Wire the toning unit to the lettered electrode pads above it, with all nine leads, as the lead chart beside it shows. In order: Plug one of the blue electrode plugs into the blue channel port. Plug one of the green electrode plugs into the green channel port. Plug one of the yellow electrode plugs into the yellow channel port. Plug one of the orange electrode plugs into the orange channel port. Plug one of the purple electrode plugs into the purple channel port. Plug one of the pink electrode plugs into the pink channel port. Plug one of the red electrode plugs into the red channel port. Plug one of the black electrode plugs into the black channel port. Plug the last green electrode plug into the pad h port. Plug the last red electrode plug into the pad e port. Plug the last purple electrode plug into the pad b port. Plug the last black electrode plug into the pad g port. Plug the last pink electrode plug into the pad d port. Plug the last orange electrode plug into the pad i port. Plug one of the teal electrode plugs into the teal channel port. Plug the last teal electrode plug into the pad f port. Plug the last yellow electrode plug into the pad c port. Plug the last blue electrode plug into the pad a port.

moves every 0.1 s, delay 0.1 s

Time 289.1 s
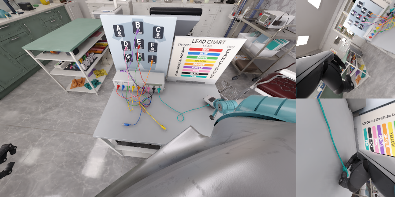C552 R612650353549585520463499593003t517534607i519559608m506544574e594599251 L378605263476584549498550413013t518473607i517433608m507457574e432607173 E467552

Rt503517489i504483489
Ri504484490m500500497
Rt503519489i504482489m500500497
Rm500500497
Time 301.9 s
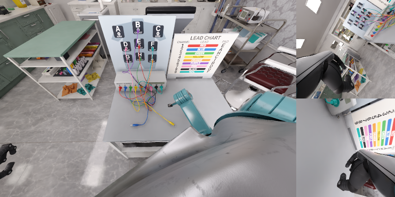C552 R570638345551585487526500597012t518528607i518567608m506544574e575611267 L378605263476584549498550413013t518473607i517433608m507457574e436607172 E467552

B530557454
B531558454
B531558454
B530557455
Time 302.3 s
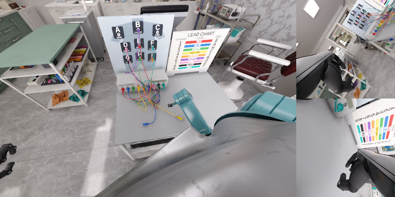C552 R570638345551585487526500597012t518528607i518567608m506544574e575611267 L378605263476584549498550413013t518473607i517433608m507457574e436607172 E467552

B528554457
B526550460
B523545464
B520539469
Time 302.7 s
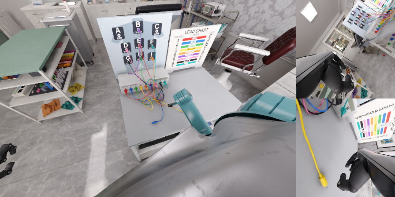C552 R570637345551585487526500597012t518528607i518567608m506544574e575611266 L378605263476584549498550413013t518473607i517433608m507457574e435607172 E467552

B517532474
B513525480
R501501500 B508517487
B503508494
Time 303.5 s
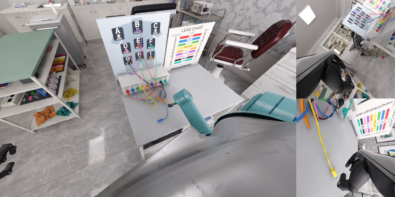C552 R570638345551585486526500597012t518528607i518567608m506544574e572611265 L378605263476584549498550413013t518473607i517433608m507457574e431607173 E467552

hold
hold
R505513499500501500500
R509526497500502500500
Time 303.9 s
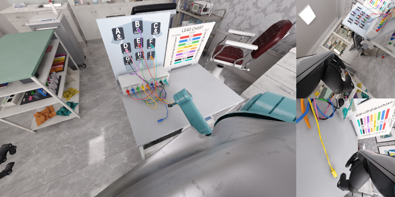C552 R570638345551585487526500597012t518528607i518567608m506544574e572611265 L378605263476584549498550413013t518473607i517433608m507457574e431607173 E467552

R507528497
R502524499e505498498
R500517500e506498501
R500510500e503499501
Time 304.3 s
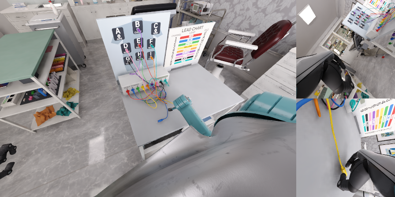C552 R573649344551585485527500596012t518528607i518567608m506544574e573610262 L378605263476584549498550413013t518473607i517433608m507457574e432607173 E467552

R500505500
Ri499500500
Rt500499500
hold
Rt501502500i500498501
Rt501504501i500496501
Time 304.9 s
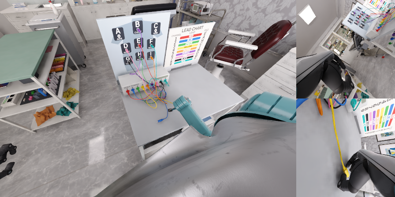C552 R573650345551585486527499596012t517527606i517566607m506544574e574610263 L378605263476584549498550413013t518473607i517433608m507457574e432607173 E467552

hold
Rt501504501i501496501
Ri501496500
Rt501502500i501496501
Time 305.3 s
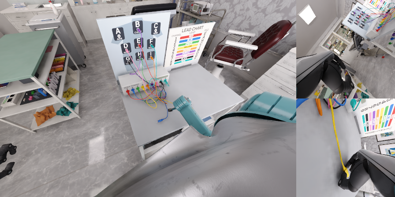C552 R573650345551585486527499596007t517531606i518563607m506544574e574610263 L378605263476584549498550413013t518473607i517433608m507457574e432607173 E467552

Rt501502500i500496501
Rt501502500i500496501
Ri500496501
Rt501505498i501495498m500500499
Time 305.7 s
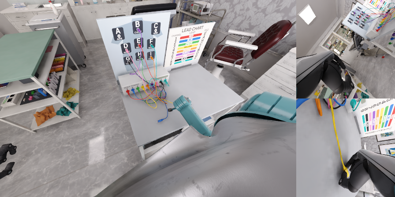C552 R573650345551585486527499596003t517533606i518559607m506544574e574610263 L378605263476584549498550413013t518473607i517433608m507457574e432607173 E467552

Rt502512493i502489493m500500497
Rt503518490i504484490
Rt503517490m500500497
Rt503518490i504483490m500500497
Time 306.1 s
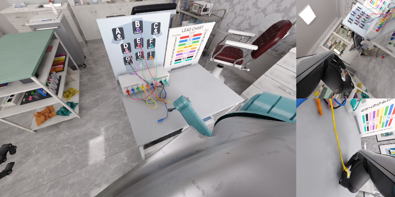C552 R573650345551585486527499596002t517534605i518559607m507544571e574610263 L378605263476584549498550413013t518473607i517433608m507457574e432607173 E467552

Rm500500497
Rm500500497
hold
R500502499m500500497
R500489500499498500500
R500473503499495500500m500500497
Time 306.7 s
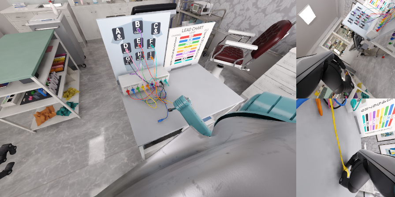C552 R573650345551585486527499596002t517535606i518559607m507544566e574610263 L378605263476584549498550413013t518473607i517433608m507457574e432607173 E467552

R502458508500487502500t501516491i503485491
R502450512501479503500t501512494i503488494m500501498
R502447515500475503500t500508496i502491496m500501498e536483512
R503447517500475503500t501509495i500490494e536480518
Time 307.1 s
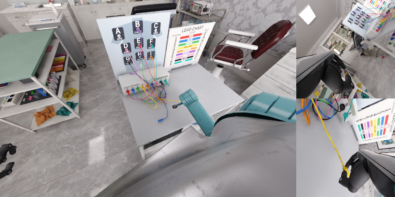C552 R573634348550586496509500600001t518535605i521558607m507544563e582607264 L378605263476584549498550413013t518473607i517433608m507457574e432607173 E467552

R503447519500476503500t502511495i497489493
R503447520499476503500t503513493i500486491
R503448521499475503500t503515492i502485490
R503449522499474503500t503517490i503483489
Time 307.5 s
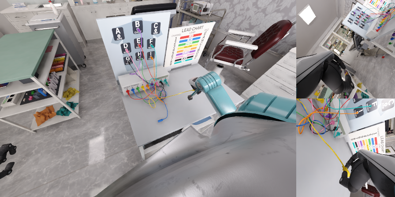C552 R574611357545588513472500596001t517535605i519558607m507545562e596598273 L378605263476584549498550414013t518473607i517433608m507457574e431607173 E467552

R504452521498474503500
R504457519498474503500t503518490i503482488
R503464516498474503500
R502472512498477503500
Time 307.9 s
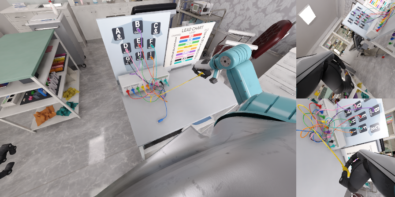C552 R575591366534590527437500578001t517535605i519558607m507545562e604587286 L378605263476584549498550413013t518473607i517433608m507457574e432607173 E467552

R501484507499486502500
hold
hold
hold
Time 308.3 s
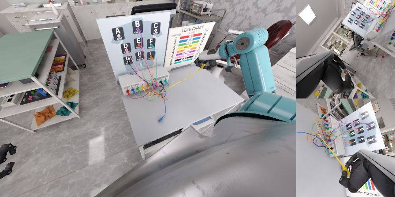C552 R575583370525591532422500562001t518536605i519558607m507545562e607582291 L378605263476584549498550413013t518473607i517433608m507457574e432607173 E467552

hold
hold
R501500500
hold
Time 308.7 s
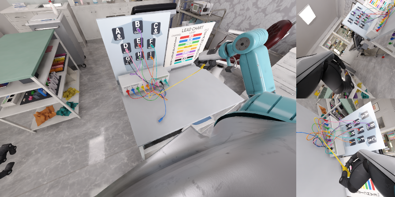C552 R575583370525591532422500562001t518536605i519558607m507545562e607582291 L378605263476584549498550413013t518473607i517433608m507457574e431607173 E467552

hold
hold
hold
B498497505
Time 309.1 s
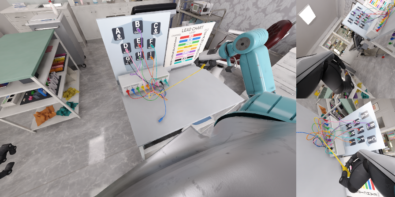C552 R576583370525591532422500562001t518536605i519558607m507545562e607582291 L378605263476584549498550413013t518473607i517433608m507457574e431607173 E467552

B494490515
B490482528
R503501500 B486475539
B483469549
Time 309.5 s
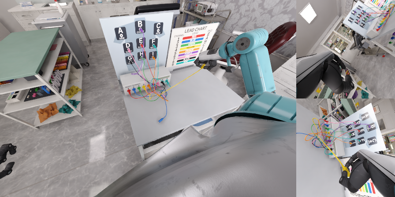C552 R576583370525591532422500562001t518535605i519558607m507545562e607582291 L378605263476584549498550413013t518473607i517433608m507457574e432607173 E467552

B480463558
Rt503517492 B478458566
Rt502513494i502486491 B477455571
Rt502509497i502489494m500501499 B476454573
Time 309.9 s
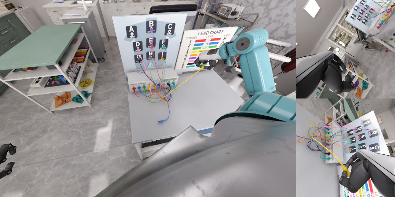C552 R576583370525591532422500562001t518535605i519558607m507545562e607582291 L378605263476584549498550414013t518473607i517433608m507457574e432607173 E467552

Rt501507498i501490495m500501500 B476453573
Ri500490494 B476454572
Rm500500501 B477456569
B479460563
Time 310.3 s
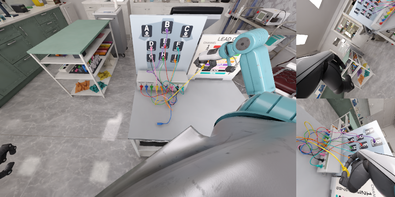C552 R576583370525591532422500562002t517535606i519558608m507546562e607582291 L378605263476584549498550414013t518473607i517433608m507457574e431607173 E467552

R499500500 B482465556
B484471547
B487478536
B492485524
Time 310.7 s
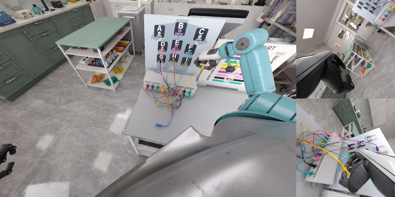C552 R576583370525591532422500562002t517534607i519558608m507546562e606582291 L378605263476584549498550414013t518473607i517433608m507457574e431607173 E467552

B496492512
hold
hold
hold
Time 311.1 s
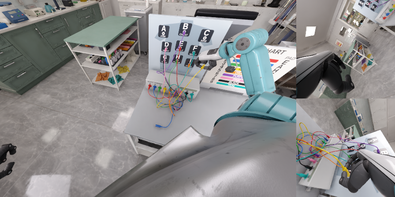C552 R576583370525591532422500562002t517534607i519558608m507546562e606582291 L378605263476584549498550413013t518473607i517433608m507457574e431607173 E467552

hold
R500498502500499500500
R500488508499493501500
R500476517499487501500
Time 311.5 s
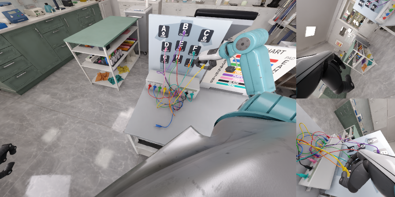C552 R576583370525591532421500562002t517534607i519558608m507546562e607582291 L378605263476584549498550413013t518473607i517433608m507457574e431607173 E467552

R501467527498485501500t502510495
R501464533498484501500t503512494i502488492
R503465536498484501500t502514493i502486490
R504471536499485501500t502515492i503485489
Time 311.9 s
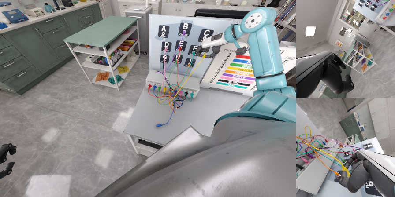C552 R575570381517593534410500544002t518535606i519558608m507546562e609567303 L378605263476584549498550413013t518473607i517433608m507457574e431607173 E467552

R506481534500489501500t502517491i504483488
R507491529500493501500t502519490i504482487
R505497517
R502499506
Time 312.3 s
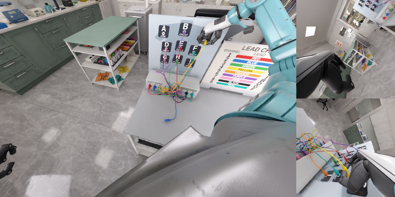C552 R577562395510594534404500527001t518535606i518558607m507546562e610543312 L378605263476584549498550413013t518473607i517433608m507457574e432607173 E467552

Rt502518490
hold
hold
hold
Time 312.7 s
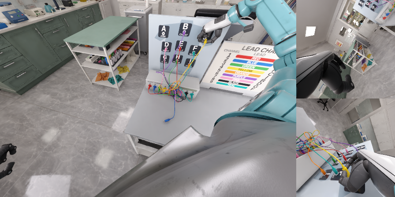C552 R578561396509593534404500527001t519535606i518558608m507546562e610540312 L378605263476584549498550413013t518473607i517433608m507457574e432607173 E467552

hold
R499500500
hold
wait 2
R501500503
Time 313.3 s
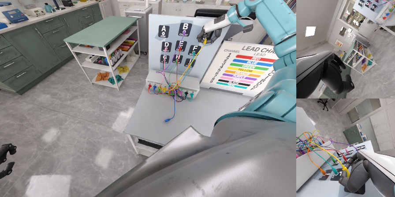C552 R578561396509593534404500527001t519535606i518558608m507546562e610540312 L378605263476584549498550413013t518473607i517433608m507457574e432607173 E467552

R501499506
R502499507
R502499505
R501500504
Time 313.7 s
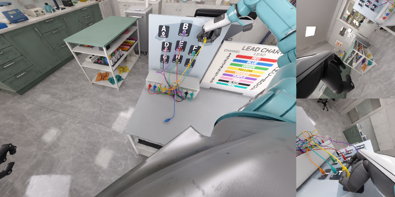C552 R578561398509593534404500527001t519535606i518558608m507546562e610535312 L378605263476584549498550413013t518473607i517433608m507457574e432607173 E467552

R501500504
R500500503
R500500503
R500502503
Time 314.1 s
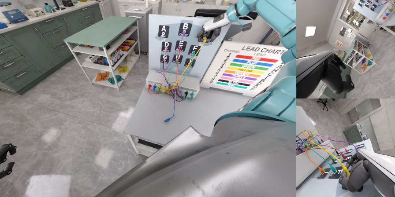C552 R578561400509594534404500527001t519535606i518558607m507546562e609532313 L378605263476584549498550413013t518473607i517433608m507457574e432607173 E467552

R500502503
R500502503
Rt499518491
R502500503502499499500
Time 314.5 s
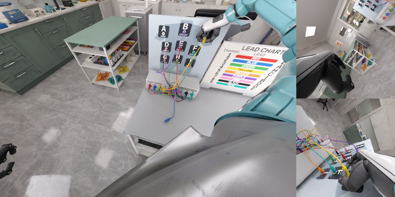C552 R578562401509593534404500527001t520535606i518557607m507546562e609531313 L378605263476584549498550414013t518473607i517433608m507457574e432607173 E467552

R504500504504498498500
R505499505504498498500
R505499506504498499500
R505500506t500518489i504482489
